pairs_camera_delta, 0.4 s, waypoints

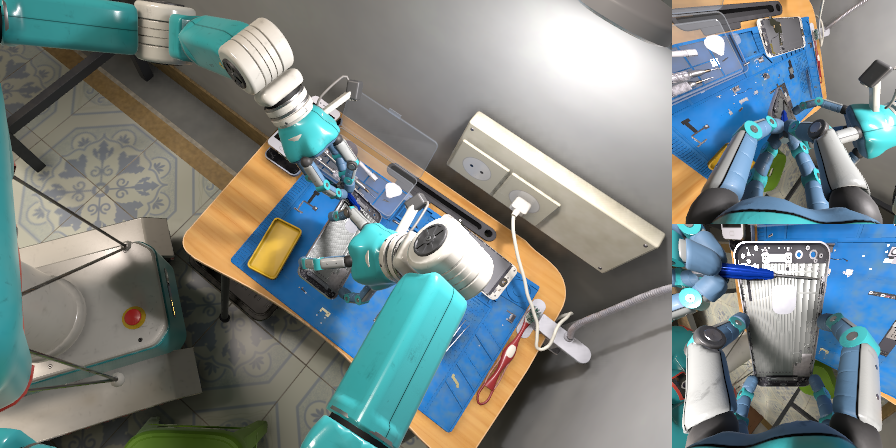R 6 45 687, -54 3 84, 13 99 5, 96, tips 0 -55 124, 53 0 124, 0 54 123, -56 0 124. L 9 -54 692, 50 70 50, 81 -17 -56, 3, tips 0 8 122, 8 0 123, 0 -8 123, -9 0 123. Base. Camera 785, 5 -36 -93

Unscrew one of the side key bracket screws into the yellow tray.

R: position x=+0 y=+0 z=-1 rotation rx=+0.2 ry=+0.0 rz=-0.2 grip=-15 thumb thumb_x=+0 thumb_y=+16 thumb_z=+0 index index_x=-27 index_y=+0 index_z=-3 middle middle_x=+0 middle_y=-29 middle_z=-3 ring ring_x=+29 ring_y=+0 ring_z=-2 | L: position x=+1 y=+1 z=-1 rotation rx=-29.3 ry=-37.8 rz=-28.5 grip=-3 thumb thumb_x=+0 thumb_y=-11 thumb_z=-6 index index_x=-16 index_y=+3 index_z=-10 middle middle_x=+0 middle_y=+17 middle_z=-10 ring ring_x=+17 ring_y=+3 ring_z=-10 | base forward=+0 left=+0 turn_left=+0.0
